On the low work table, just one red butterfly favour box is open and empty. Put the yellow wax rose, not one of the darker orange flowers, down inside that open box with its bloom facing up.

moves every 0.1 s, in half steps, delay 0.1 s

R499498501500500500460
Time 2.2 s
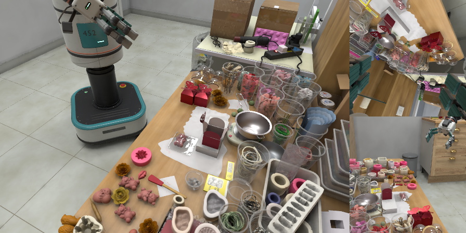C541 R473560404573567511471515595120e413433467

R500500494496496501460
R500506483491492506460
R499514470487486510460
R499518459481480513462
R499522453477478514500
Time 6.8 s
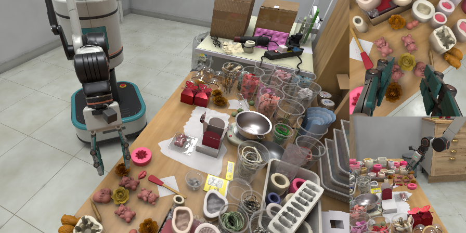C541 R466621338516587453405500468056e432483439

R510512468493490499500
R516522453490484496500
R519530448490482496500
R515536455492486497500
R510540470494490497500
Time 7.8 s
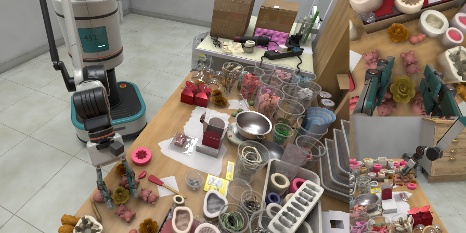C541 R471637323526582449411500454056e431506433

R493502513500496500500
R491498517500496500500
R491500517500496500500
R497502508
R501504499
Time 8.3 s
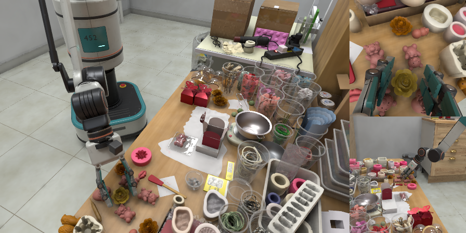C541 R470638326528582450413500451056e430505433

hold
R500498500
hold
hold
R500498500
R500498500500500500488
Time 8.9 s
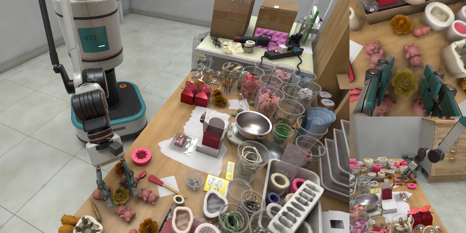C541 R470639326528582450413500451056e430506433

hold
R499496501
hold
hold
hold
R499496501499500499494
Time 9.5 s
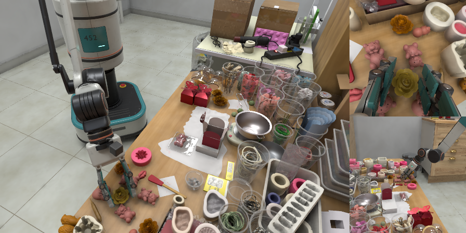C541 R470640326528582450413500451049e430507433

R499492501
R500474506
R506452511
R518430521500504500500
R531418531500508500500
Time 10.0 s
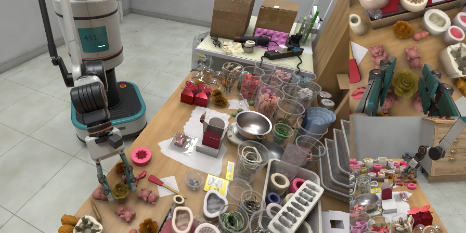C541 R471632328528582450412500452049e430501433

R542418540499516501500
R555426544499524501500
R563436547500528500500
R567442552500528500500
R572450553500526500500
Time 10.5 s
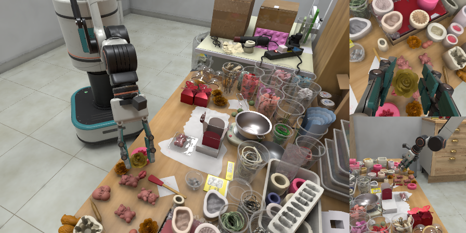C541 R485613339517582445405500470049e440481443

R573456554500526500500
R576462555500526500500
R576466557500526500500
R579472557499528499500
R579478557499528499500
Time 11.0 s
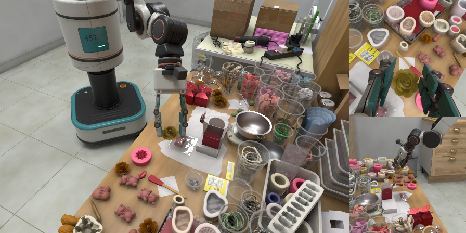C541 R506602355502582443400499495049e455472456

R577482559500526500500
R579486560501526499500
R580490562501528499500
R580494562500526500500
R577498559500526500500
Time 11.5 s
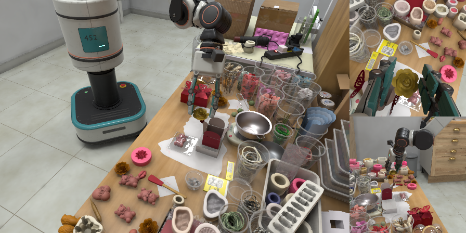C541 R529599372487582444402499522049e469474467

R570502554500524500500
R553502543500518500500
R536500529499512499500
R515498513
R501498504
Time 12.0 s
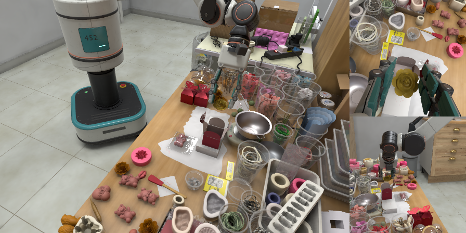C541 R545600383477581447408500539049e480483474

R499498501501500499500
R499496501
R496496499
R492502489
R488508476
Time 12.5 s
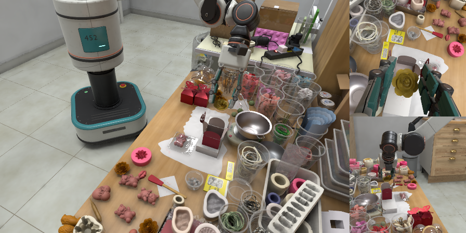C541 R544600383477582447408500539049e480483474

R483520469
R482530467500498500500
R488536476
R493536490
R496534496
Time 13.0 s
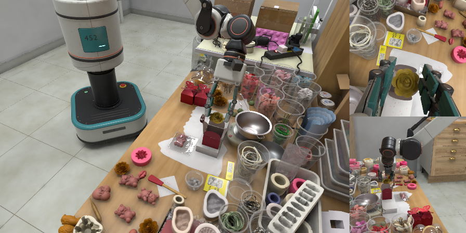C541 R541609376478582447408499538049e479490470

R497530500
R499526501
R499524501
R499520501
R497514500
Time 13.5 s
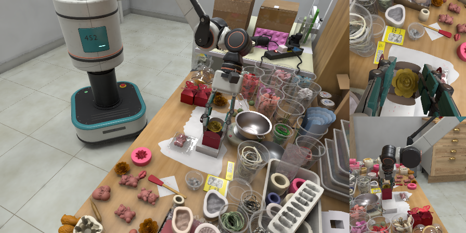C541 R541617375478582447408499538049e480498468

R499510501
R499506501
hold
hold
hold
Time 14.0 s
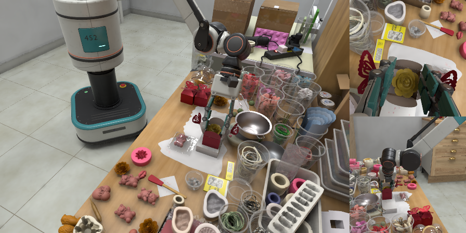C541 R541620375478582447408499538049e481500468

hold
hold
R497494500
R496492501
hold
R499496501
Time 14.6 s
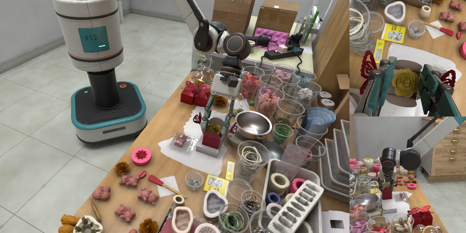C541 R541620375478582447408499538049e481500468

hold
hold
R499496501500500500510
R499496501500500500506
hold
hold
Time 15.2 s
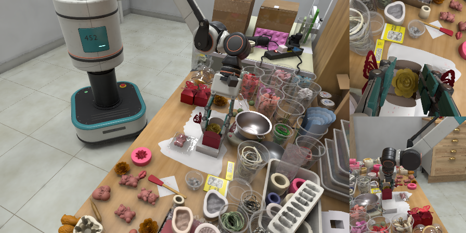C541 R541620376477582447408499538052e481500468

hold
hold
R499474501
R499450501
R500432506503500497500
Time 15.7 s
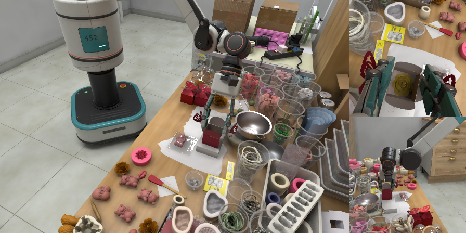C541 R541618376477582447408499538055e480498468

R501424510506500497500
R504430516507500496500
R507444521507500496500
R504468513504500499500
R501488504
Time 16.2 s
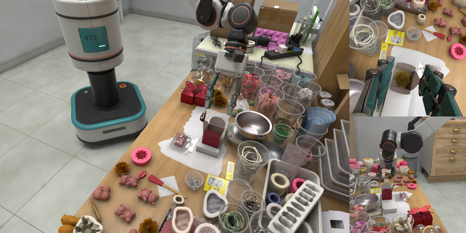C541 R542600379480585452408500538055e477483471

hold
hold
R496476504500500500540
R494454511500500500540
R488438528501500499540
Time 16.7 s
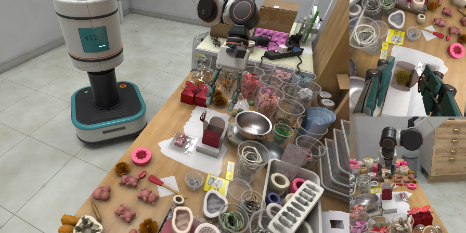C541 R542598380480585452408499538055e477481472

R485432542500500500540
R481434552500500500535
R481444555
R483458545
R488472531
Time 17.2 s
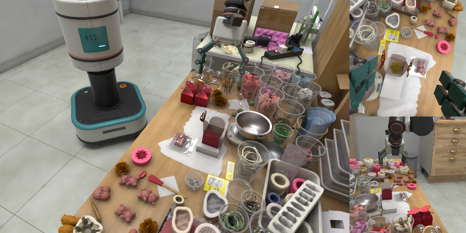C541 R538581391480586453408500538114e471463479

R493486515
R497494506
hold
hold
hold
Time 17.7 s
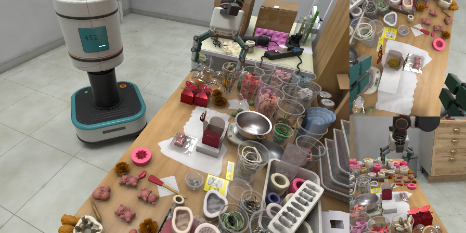C541 R537578395480586453408499538120e470459482

hold
hold
hold
hold
hold
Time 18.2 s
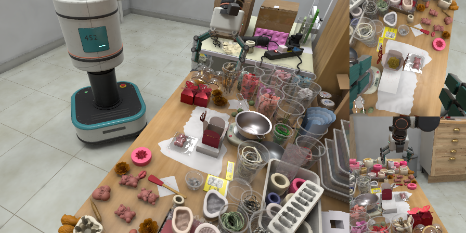C541 R537578395480586453408499538120e470459482

hold
hold
hold
hold
hold
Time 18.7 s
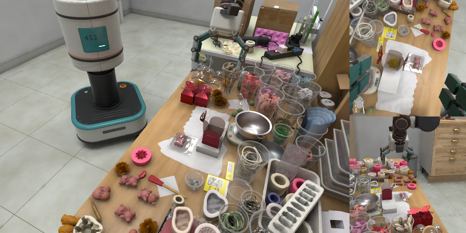C541 R537578395480586453408499538120e470459482

done
